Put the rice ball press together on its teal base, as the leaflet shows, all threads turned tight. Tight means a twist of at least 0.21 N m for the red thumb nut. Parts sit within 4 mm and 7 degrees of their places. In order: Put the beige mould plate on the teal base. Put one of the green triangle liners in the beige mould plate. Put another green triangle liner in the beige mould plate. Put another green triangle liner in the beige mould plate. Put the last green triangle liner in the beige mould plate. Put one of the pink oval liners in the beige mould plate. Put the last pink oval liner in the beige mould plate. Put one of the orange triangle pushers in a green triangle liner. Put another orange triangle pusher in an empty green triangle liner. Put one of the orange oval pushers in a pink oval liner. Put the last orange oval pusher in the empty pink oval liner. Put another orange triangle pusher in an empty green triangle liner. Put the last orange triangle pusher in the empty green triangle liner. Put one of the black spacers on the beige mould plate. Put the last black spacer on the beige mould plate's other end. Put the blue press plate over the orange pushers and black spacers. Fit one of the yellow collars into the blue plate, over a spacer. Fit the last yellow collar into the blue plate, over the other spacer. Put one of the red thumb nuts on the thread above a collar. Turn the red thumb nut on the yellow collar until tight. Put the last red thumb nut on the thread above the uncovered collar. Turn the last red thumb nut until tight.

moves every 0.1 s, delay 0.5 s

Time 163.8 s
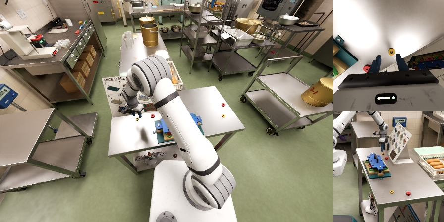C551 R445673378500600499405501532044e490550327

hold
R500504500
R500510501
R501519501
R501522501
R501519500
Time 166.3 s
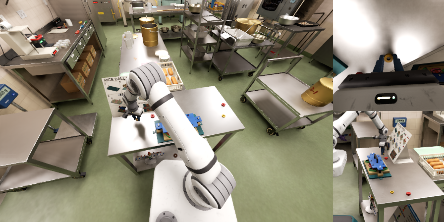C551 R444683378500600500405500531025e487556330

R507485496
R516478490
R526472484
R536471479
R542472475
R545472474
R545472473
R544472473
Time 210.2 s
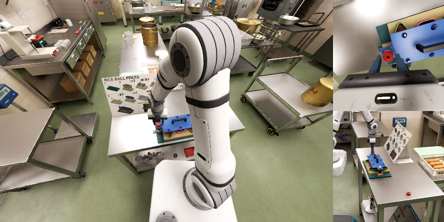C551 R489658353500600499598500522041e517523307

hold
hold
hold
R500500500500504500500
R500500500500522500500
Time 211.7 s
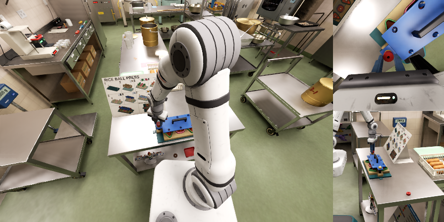C551 R488658353500600499581499442031e517523307

R502500499499557500500
R502500499499557500500
R502500498499556499500
R502500498499556499500
R502499498499557500500
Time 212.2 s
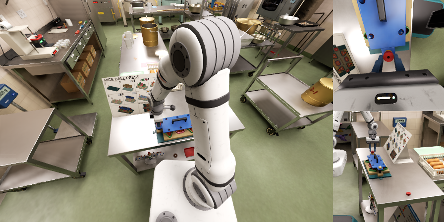C551 R488658353500600499497499400031e518523307

R501499498499557500500
R501499498499557500500
R501499498499557500500
R501499498499557500500
R501499498499557501500
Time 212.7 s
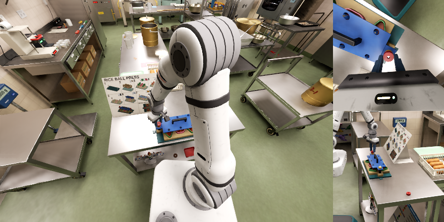C551 R488658353500600500416500446031e518523306

R500499498499557501500
R500499498500557500500
R500499498500557500500
R500499498500557500500
R500499498500557501500
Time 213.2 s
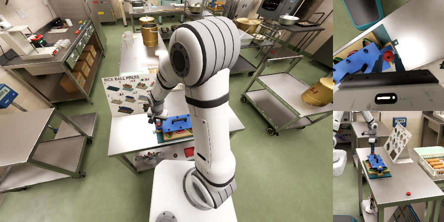C551 R489658353500600499408501540030e517523307

R500499498500556501500
R500499499500557500500
R500499499499557500500
R500499499499553500500
R500499499500535500500
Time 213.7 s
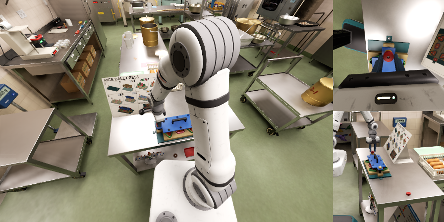C551 R489658353500600499472501596031e517523307

R500499500500515500500
hold
hold
hold
hold
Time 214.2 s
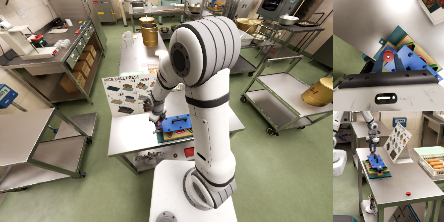C551 R489658353500600499568500573030e517523307

hold
R500498500
hold
hold
R500498500500500500510
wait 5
R500500500500488500500
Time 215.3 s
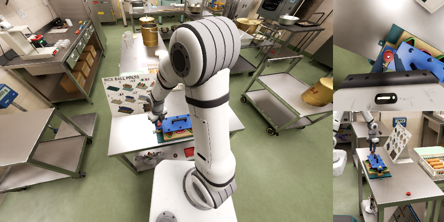C551 R489658353500600499573500569031e517523307

R500500500500468500500
R500500500500451500500
R500500500500444500500
R500500500500443500500
R500500500500443500500
R500500500500443500500
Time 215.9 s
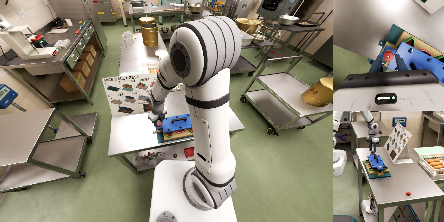C551 R488657353500600499565500576041e517523307

R500500499500443500500
R501500499500444500500
R500499500500444500500
R500499500500443500500
R500500500500443500500
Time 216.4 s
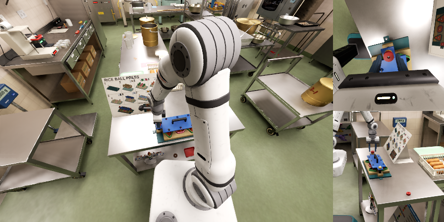C551 R488658353500600499485501599041e517523307

R500500500500443500500
R500500500500443500500
R500500500500443500500
R500500500500444500500
R500500500500444500500
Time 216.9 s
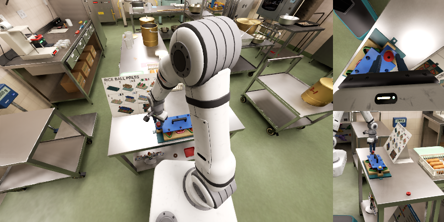C551 R488657353500600499410500543041e518523307

R500499500500443500500
R500500500500443500500
R500500500500443500500
R500500500500443500500
R500499500500443500500
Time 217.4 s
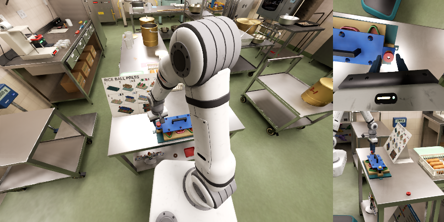C551 R488658353500600499419499442041e517523307

R500499500501443500500
R500500500501443501500
R500500499500444500500
R501500500500444500500
R500500500500443500500
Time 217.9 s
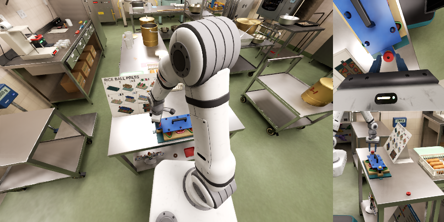C551 R488658353500600499494499400041e517523307

R500500500500443500500
R500500500500443500500
R500500500500443500500
R500500500500455500500
R500499500500476500500
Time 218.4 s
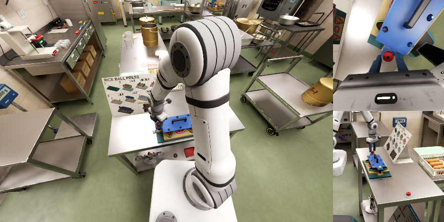C551 R489658353500600499585500447041e518523307

hold
hold
hold
hold
hold
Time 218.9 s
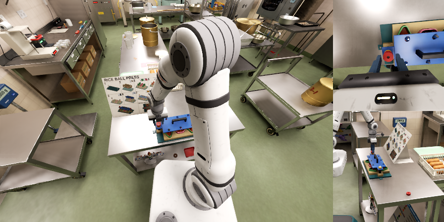C551 R488658353500600499595500531041e517523307

R500501499
hold
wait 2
R500500500500500500460
hold
hold
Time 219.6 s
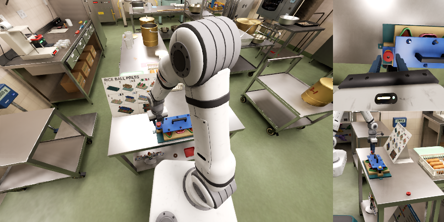C551 R488658353500600499594500533041e517523307

hold
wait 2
R500499500500503500500
R500499500500521500500
R500499500500542500500
R501499500500554500500
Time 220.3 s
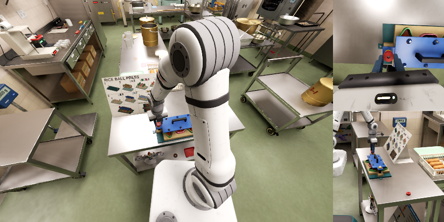C551 R488658353500600499594500533029e517523307

R501499500500556500500
R501499500500556500500
R501499500500557500500
R501499500500557500500
R502499500500557500500
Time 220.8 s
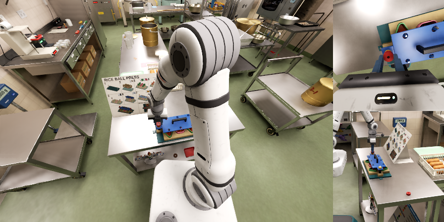C551 R488658353500600499599500487029e517523307

R502499500500556500500
R502499499500556500500
R502499499500557500500
R502499499499557500500
R502499499499557500500
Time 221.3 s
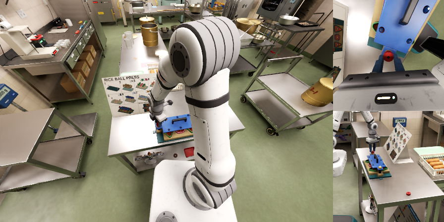C551 R488658353500600499554499416029e517523307

R502499498499556500500
R502499498499556499500
R502499498499556500500
R502499498499557500500
R501499498499557500500
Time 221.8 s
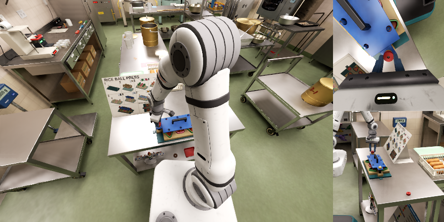C551 R488658353499600500451499413028e518523307

R501499498499557500500
R501499498499556500500
R501499498499556501500
R500499498499557501500
R500499498499557501500
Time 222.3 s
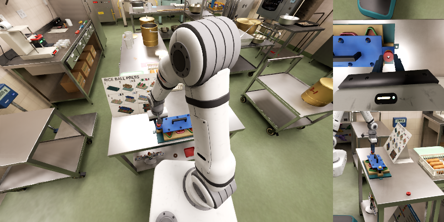C551 R488658353500600500400500491028e517523307

R500499498499553500500
R500499498499536500500
hold
hold
R500499499500502500500
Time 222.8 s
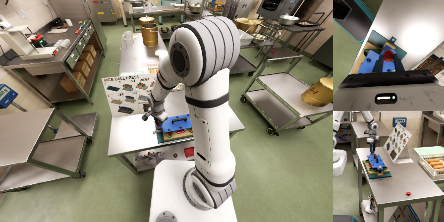C551 R488658353500600500436500577029e517523307

hold
hold
R500499499500502500521
hold
hold
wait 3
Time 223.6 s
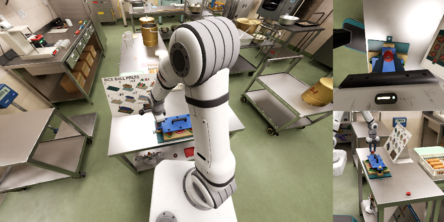C551 R489658353500600499462501592029e517523307

hold
R500499500
R501497500
R502493501
R508489504500497500500
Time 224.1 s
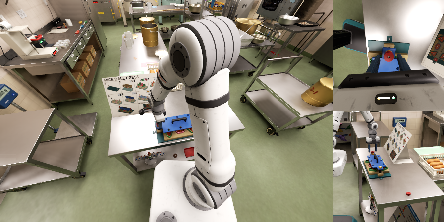C551 R488658353500600499463501593050e517523307

R519486509500493500500
R532487514500489500500
R544490519500485500500
R550495523500482500500
R553498525500481500500
R553500525500481500500
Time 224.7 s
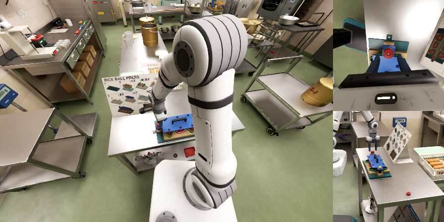C551 R492654354500600499459501591050e521522305

R554501524501481499500
R553503525501481499500
R553506524500481499500
R553508525500481499500
R553511524500481499500
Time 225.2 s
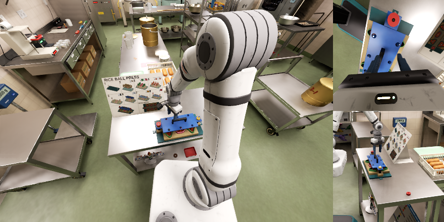C551 R513651364499600499437500578050e529521307

R552512524501482500500
R552513524501482500500
R552513525500481499500
R552512524500481499500
R552512524500481499500
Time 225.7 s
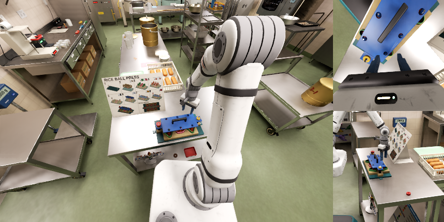C551 R542654378499600499414500550050e542525317

R552512524501482500500
R552512524501482499500
R552512524501482499500
R552512523500481499500
R552512524500481500500
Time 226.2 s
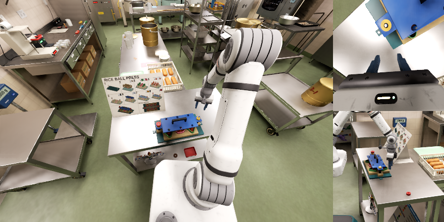C551 R567661390499600499402499521050e555534328

R551512524500482500500
R551512524500482500500
R550512523501482499500
R549512522501482499500
R541510518501485499500
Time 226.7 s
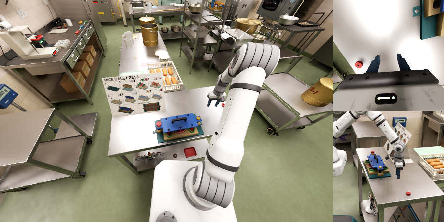C551 R591666401499600499400499492050e566543336

R530507514500490500500
R517503508500494500500
hold
R501500500
hold
